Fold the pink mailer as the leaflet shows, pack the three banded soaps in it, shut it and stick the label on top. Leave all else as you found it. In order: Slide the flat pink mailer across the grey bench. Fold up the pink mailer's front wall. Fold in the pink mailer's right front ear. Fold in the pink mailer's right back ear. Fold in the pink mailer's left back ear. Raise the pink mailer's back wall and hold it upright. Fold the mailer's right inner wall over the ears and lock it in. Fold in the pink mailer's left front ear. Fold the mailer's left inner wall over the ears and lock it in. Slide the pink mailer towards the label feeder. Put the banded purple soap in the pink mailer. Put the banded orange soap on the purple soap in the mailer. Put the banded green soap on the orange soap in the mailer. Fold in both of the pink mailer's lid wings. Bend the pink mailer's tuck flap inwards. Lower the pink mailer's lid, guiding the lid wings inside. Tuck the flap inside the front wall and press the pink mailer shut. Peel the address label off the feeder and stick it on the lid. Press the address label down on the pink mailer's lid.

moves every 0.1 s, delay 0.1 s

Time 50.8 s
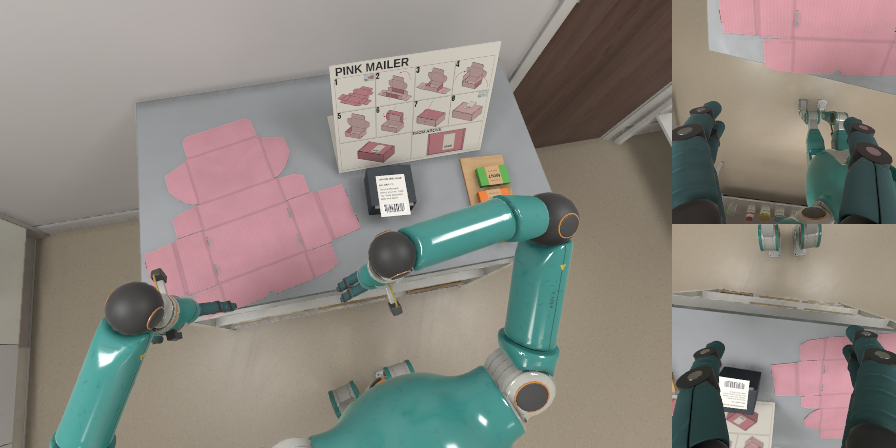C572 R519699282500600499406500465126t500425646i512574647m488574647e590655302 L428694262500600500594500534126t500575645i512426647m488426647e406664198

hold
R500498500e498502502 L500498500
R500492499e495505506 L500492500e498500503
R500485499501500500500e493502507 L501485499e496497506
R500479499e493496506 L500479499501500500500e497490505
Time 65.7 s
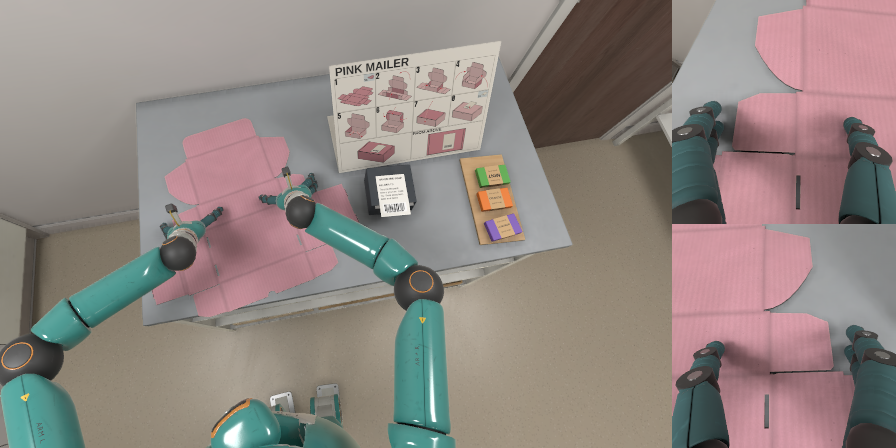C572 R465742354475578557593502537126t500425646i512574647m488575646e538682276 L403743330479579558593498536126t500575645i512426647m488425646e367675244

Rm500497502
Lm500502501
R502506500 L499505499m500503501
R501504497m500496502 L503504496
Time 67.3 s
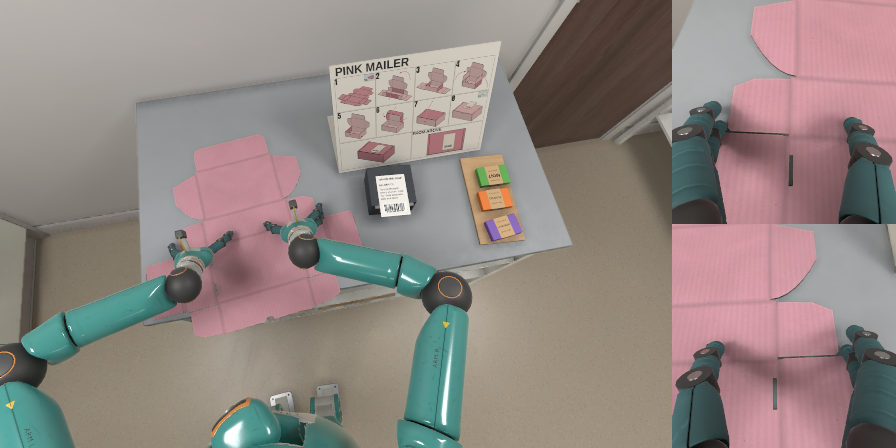C572 R470742331480578559596503528126t500425646i512574647m488571647e551683273 L411742314485578560596498527126t500575645i512426647m488428647e361674240

R509502472499504500500 L507503481499504499500m500501500
R509501473499504501500 L506503480500504499500
R508501474500505501500 L506503481500503499500
R506501480500504501500 L505503485499502499500
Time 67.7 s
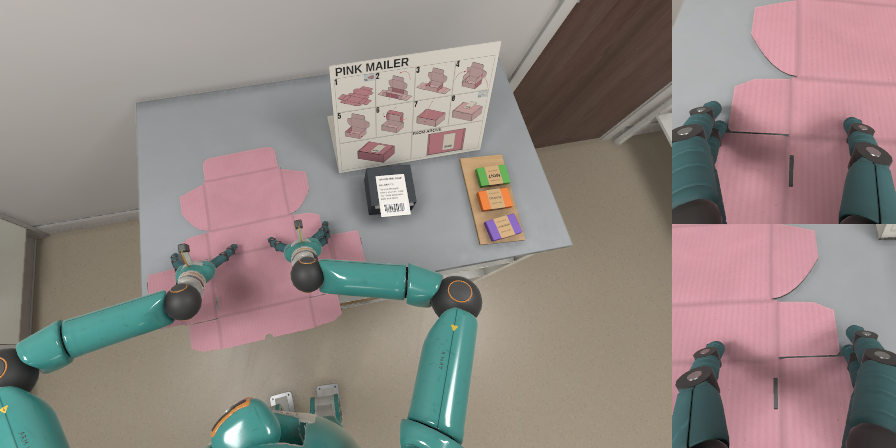C572 R474742321483578560597503523126t500425646i512574647m488573647e556684271 L413742307488578561598498522126t500575645i512426647m488428647e358674238

R504501486m500501500 L503503490499502499500m500501500
R502501493499501500500 L501502494
Le499498499
hold
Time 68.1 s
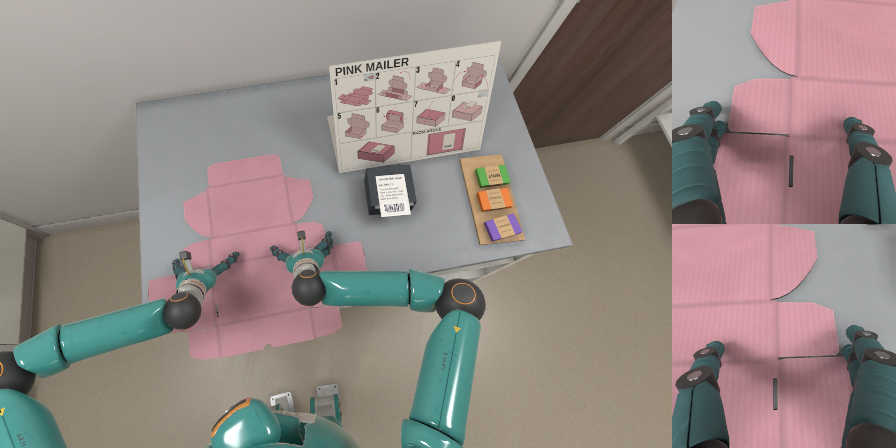C572 R476742314486578560598503520126t500425646i512574647m488573647e558685269 L415742302490578561598498518126t500575645i512426647m488427647e356674237

Lm500500501
hold
hold
R500492500m500500499 L500496500
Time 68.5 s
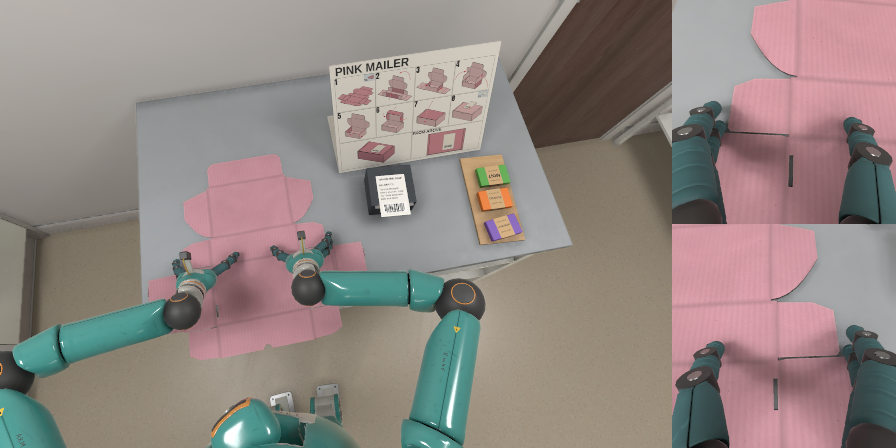C572 R476742314486579560598503520126t500425646i512574647m488574647e558685269 L415742302490579561598498519126t500575645i512426647m488427647e357673237

R500483499501498500500t500502500i500499500m500499500 L501490500
R499478494503489496500t500506502i500495501m500496501 L505486504497500499500m500499499
R500480488505479492500t500514504i500489503m500490503e513477499 L511488509494500498500
R500483484507472490500t500503500i500499500m500499500e517476497 L518493515491500498500
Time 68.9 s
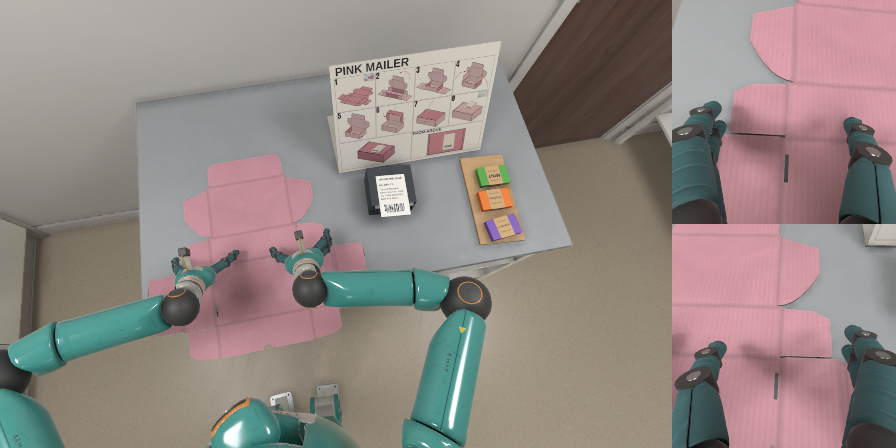C572 R475735312482577561595498531126t500428646i512571647m488572647e559681270 L416738303491581559598498519126t500575645i512426647m488427647e357671237

R499485483508469489500t500508502i500494502m500494502e518478495 L522499517488500499500
R498487481509468489500t500496497i500502498m500502498e517480493 L523501518487500499500
R497489479509468489500t500499498i500499498m500499498e515480493 L523501519488500498500
R495497473509467488500t500499498i500500498m500500498 L524502519488500498500
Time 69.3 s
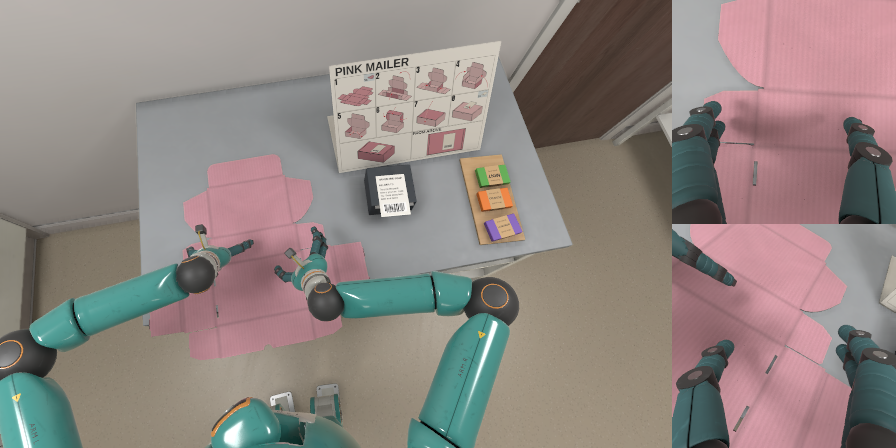C572 R474728304466573559569477569115t500434647i512566648m488567648e567671268 L426737310492590543598499519126t500575645i512426647m488426647e367669245

R492503469509465487500t500503499i500498499m500498499 L523502518487500499500
R490506466509464487500t500504500i500496500m500496500 L523500519488500499500
R490508465509465488500t500504500i500495500m500495500 L523501518488499498500
R492508471507472490500i500495500m500495500 L518502514490499498500
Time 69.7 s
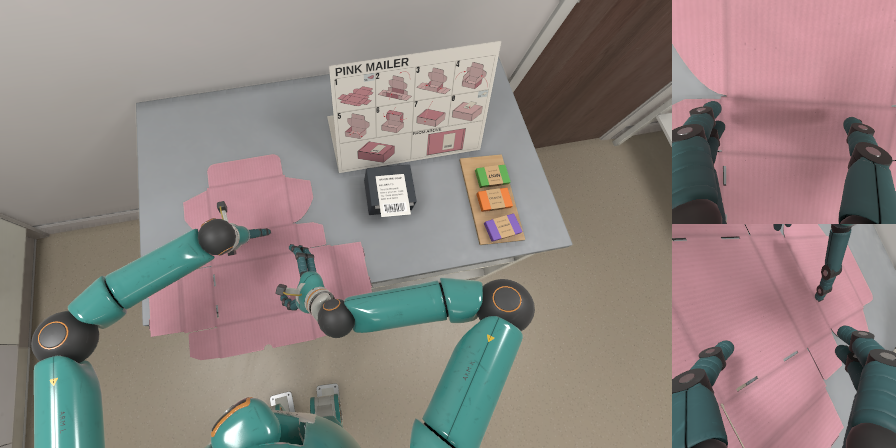C572 R470729289452574547519456588111t500436646i512564647m488564647e570666266 L437738318494597525598501519126t500575645i512426647m488426647e384670253

R494506480505480493500m500496500e495491502 L512501510494500499500
R496504489503489496500t500502500 L505501506497500500500
Rt500505501i500495501m500495501
Rt500501500i500499500m500499500
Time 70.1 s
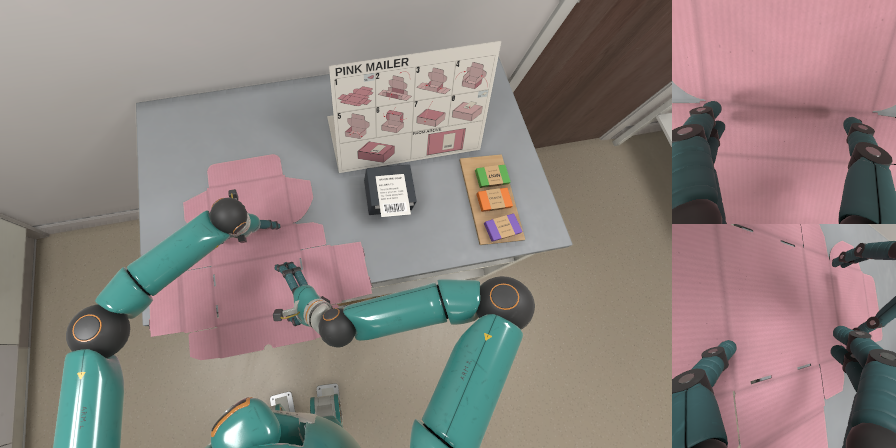C572 R467731282447575540492449586104t500439646i512560647m488560647e569663266 L441738322495599516598502520126t500575645i512426647m488426647e396671256

Rt500505501i500495501m500495501
Rt500499499i500502499m500502499 L500500500 B499500500
B490500500
Rt500497499 B476500500
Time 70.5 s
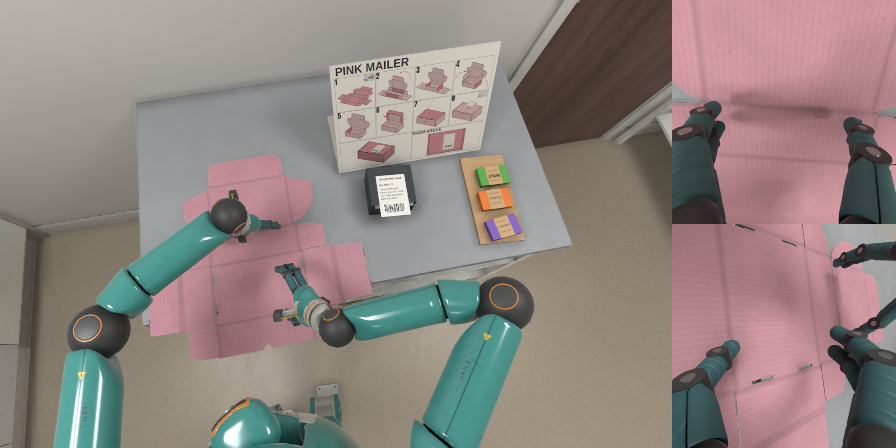C572 R467731282447575540492449586098t500442647i512557647m488557647e569663266 L441739322495598517598502520126t500575645i512426647m488426647e396671256

Rm500501500 B462500500
B456500500
B459500500
B471500500
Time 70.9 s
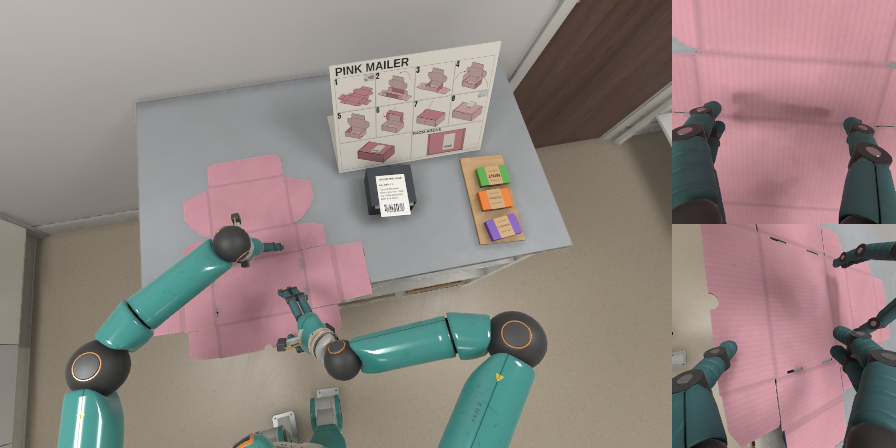C572 R471731264447575540492449586103t500439646i512560646m488560647e571663252 L444738304495598517598502520126t500575645i512426647m488426647e399671242

B488500500
hold
hold
R500500501
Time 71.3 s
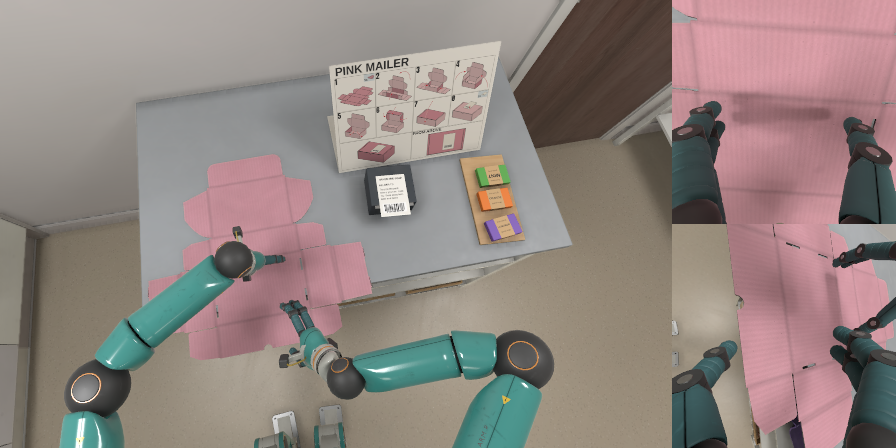C572 R471731260447575540492449586103t500439646i512560646m488559647e573663244 L445739300495598517598502520126t500575645i512426647m488426647e400671234

hold
hold
hold
hold
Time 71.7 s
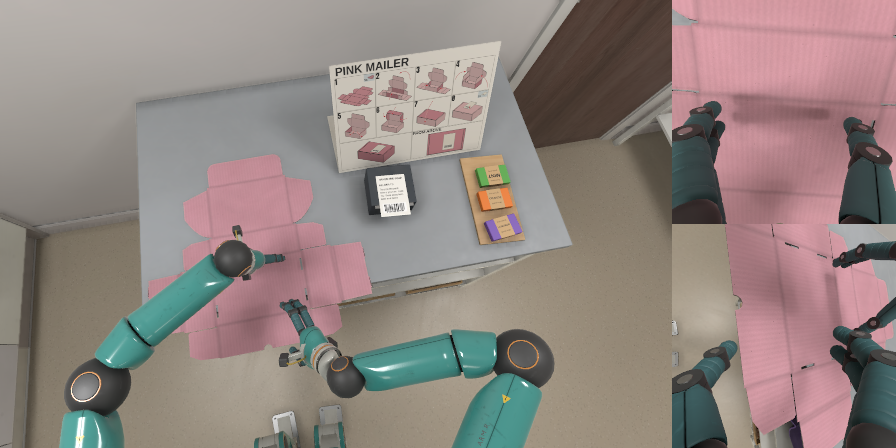C572 R471731260447575540492449586103t500439646i512560646m488559647e573663245 L445738300495598517598502520126t500575645i512426647m488426647e400671235

R501507499 L502505499
R502514498 L503510497500501500500
R502523499 L502513498
R500528501 L501512500
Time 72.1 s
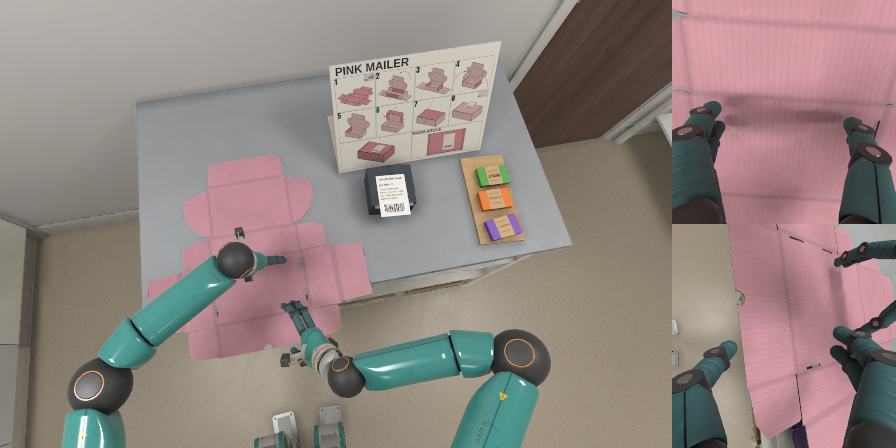C572 R472735260447575540492449586103t500439646i512560646m488559647e573665245 L446741299495598517598502519126t500575645i512426647m488426647e401672234

R495527509499500500500 L500512500
R489521516 L500511500
R487513518 L500512500
R489505517 L500514499
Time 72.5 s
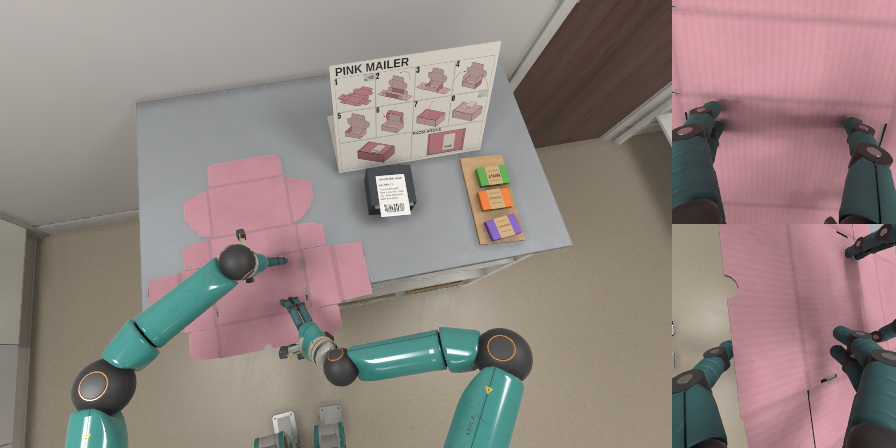C572 R469746264447576539492450586103t500439646i512560646m488559647e570673246 L446744300495598517598501519126t500575645i512426647m488425646e401674234

R492491513 L499515499
R495479509e496481504 Lm500502501
R496472509501501500500t500503501e498476503
R497471509501503500500t500505501e499478502 Lm500503502
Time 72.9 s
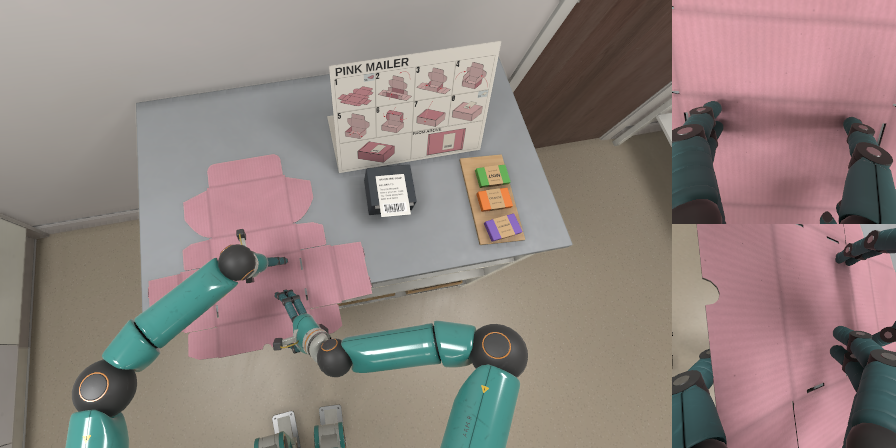C572 R466741268447576539492450586107t500435645i512560646m488559647e567671248 L446744300496598518598501519126t500575645i512426647m488424646e401674234

R500471511500509501500t500506501
R502474512498516502500t500506501
R504476513497522503500t500505501 Lm500504502
R506478514497525503500
